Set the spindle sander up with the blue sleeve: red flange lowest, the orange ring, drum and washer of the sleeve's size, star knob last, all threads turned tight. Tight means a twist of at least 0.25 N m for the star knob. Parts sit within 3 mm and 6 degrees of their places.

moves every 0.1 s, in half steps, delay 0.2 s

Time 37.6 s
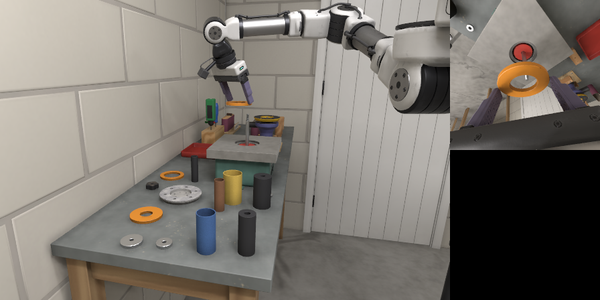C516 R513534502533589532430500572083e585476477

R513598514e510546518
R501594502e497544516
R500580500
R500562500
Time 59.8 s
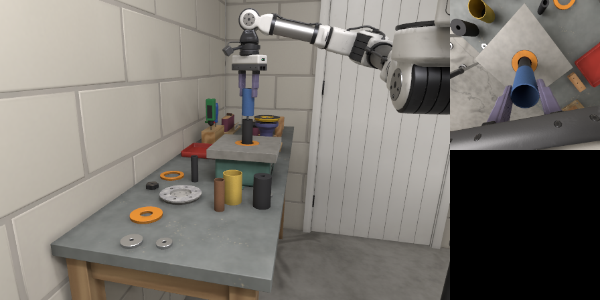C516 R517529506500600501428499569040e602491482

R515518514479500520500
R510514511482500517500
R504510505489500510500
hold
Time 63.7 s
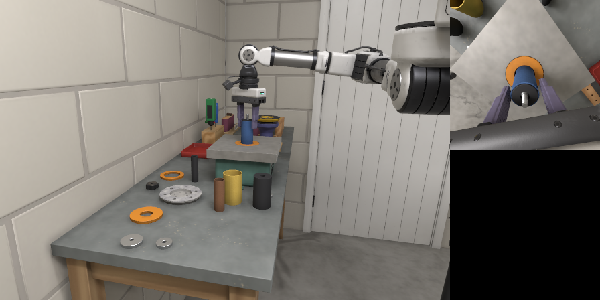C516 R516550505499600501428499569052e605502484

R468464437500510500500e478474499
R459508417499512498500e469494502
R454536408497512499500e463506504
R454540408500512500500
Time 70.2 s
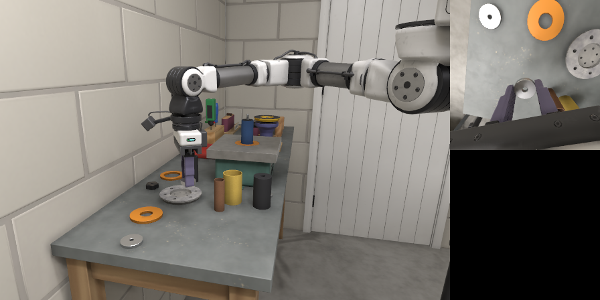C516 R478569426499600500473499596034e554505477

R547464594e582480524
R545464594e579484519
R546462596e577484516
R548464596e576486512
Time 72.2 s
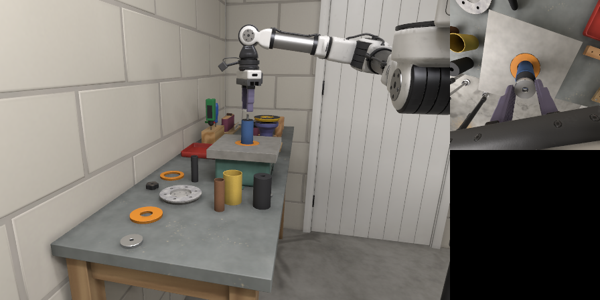C516 R516540506499600500473499596034e603496483

hold
R499504498
R499510498
R500514500
R500516500
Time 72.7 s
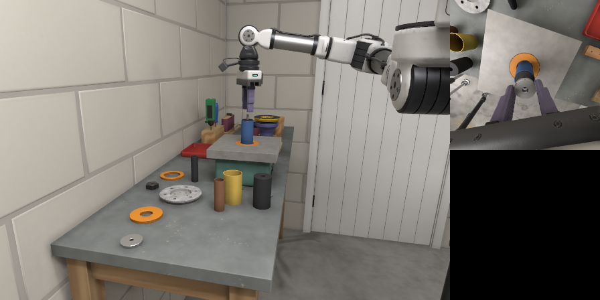C516 R516541506499600501473499596034e604496483

R500518500
R500520500
R500520500
R500518500
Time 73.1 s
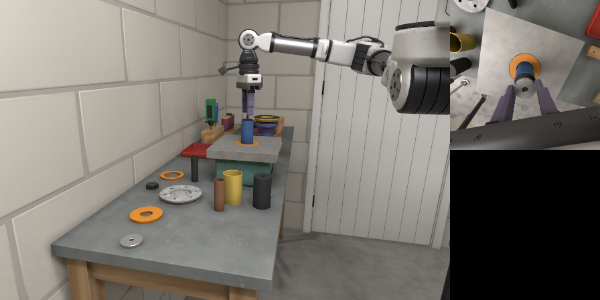C516 R516544506499600501473499596034e604498483

R500514500
hold
hold
R500502500500500500510
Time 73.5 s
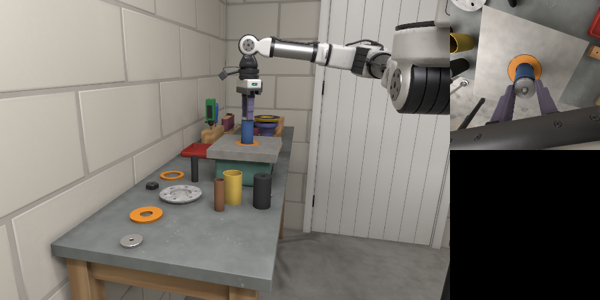C516 R516547506499600501473499596034e604500483

R500502500500500500509
hold
hold
R500496500
R497472497500498500500e493478498
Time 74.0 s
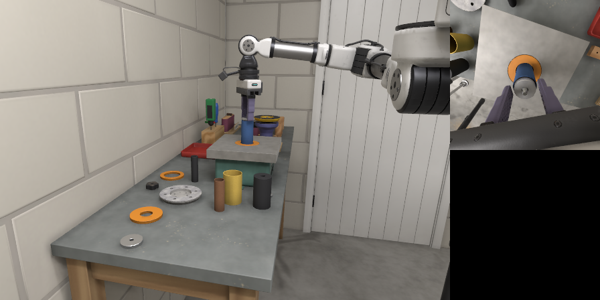C516 R516548506499600501473499596044e604500483

R485454494500498500511
R454470484500498500500
R424508471500496500500
R406538467e417512505
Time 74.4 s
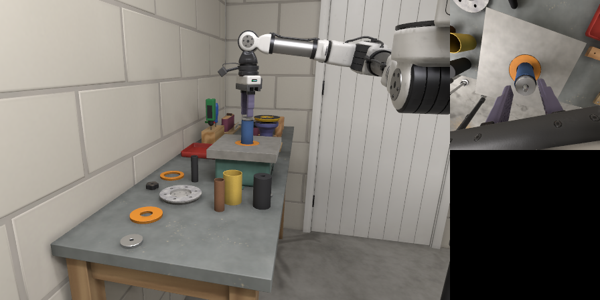C516 R514542505499600501472499596044e600496483

R404548466500496500500e414516502
R406550467500496500500e413520498
R407552464500494500500e418528495
R408554466e414526489
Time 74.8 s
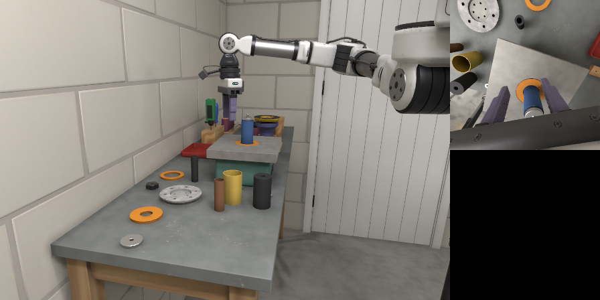C516 R496549498500600500469500595054e583499484

R406552467501496502500e414526485
R406550467501496502500e413526479
R405552465500494500500e410526472
R405554465500494500500
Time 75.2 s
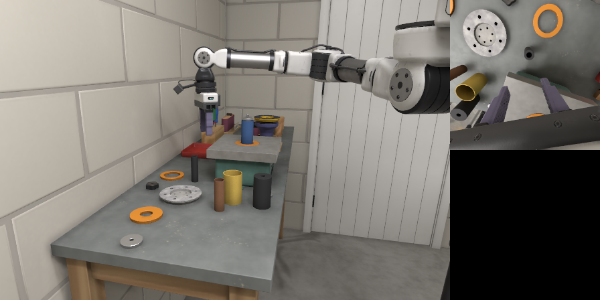C516 R477559491500600500466500594054e565505481

R405554465
R408554466501496502500
R409554468501496502500
R418554471501496502500
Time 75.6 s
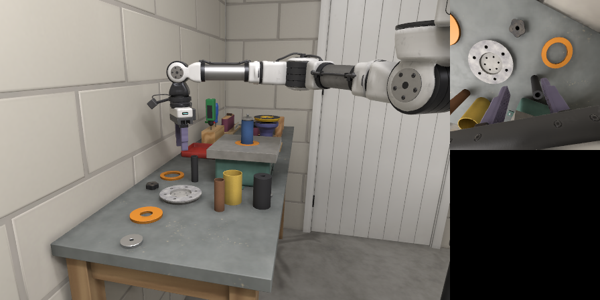C516 R458571484501600500463500593054e546511473

R428552474501496502500
R447548482
R464540489
R484524495
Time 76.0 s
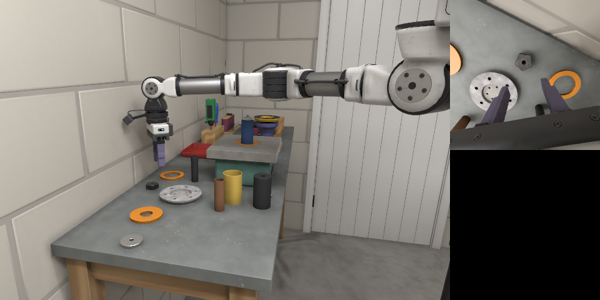C516 R442583477500600500460501592054e530517461

hold
hold
hold
hold
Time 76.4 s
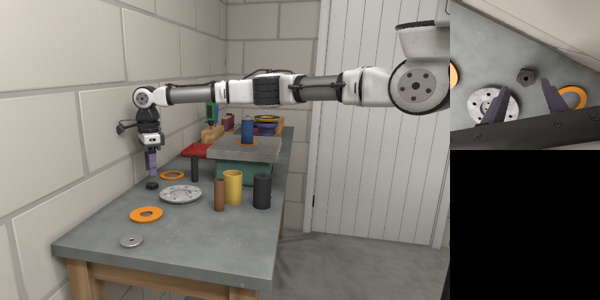C516 R439586477500600500460500592054e528519458

R499520503e494502496
R499538503
R499546503
R499542503
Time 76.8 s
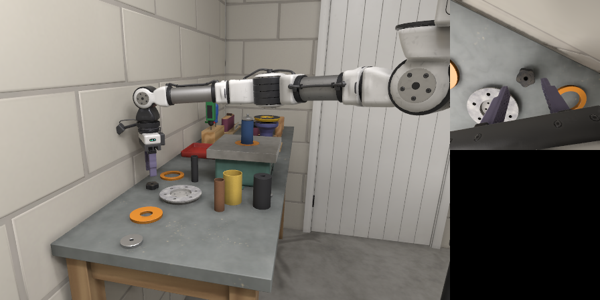C516 R439588477500600500460500592054e527520458

R500536500
R500530500
R500522500
R500518500
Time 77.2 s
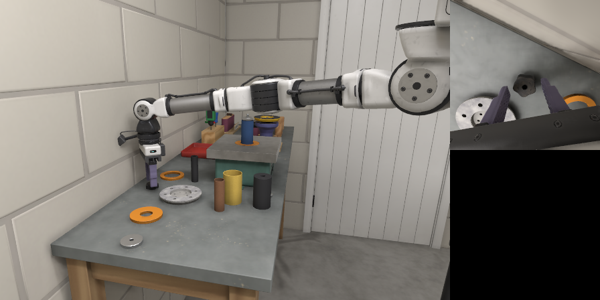C516 R439597477500600500460500592054e526524456

R500510500
hold
hold
R500500500500500500460
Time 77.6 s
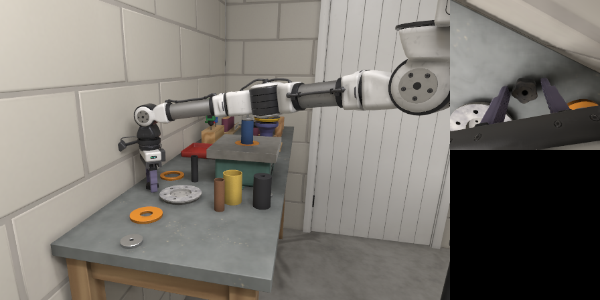C516 R439599477500600500460500592054e526525455

R500500500500500500460
R500500500500500500460
R500500500500500500460
R500500500500500500463
hold
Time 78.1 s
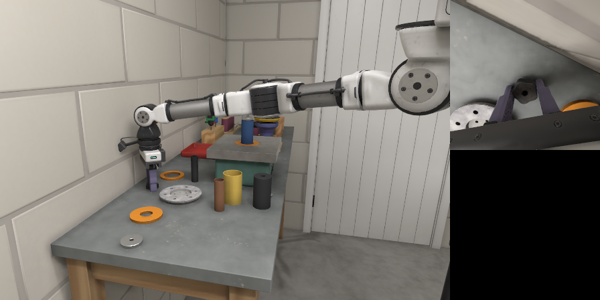C516 R439599477500600500460500592037e526525455

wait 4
R501476502
R505448502500496500500
R513422506500474500500
R521412505499452498500e530450532
R534406512499440498500e537444540
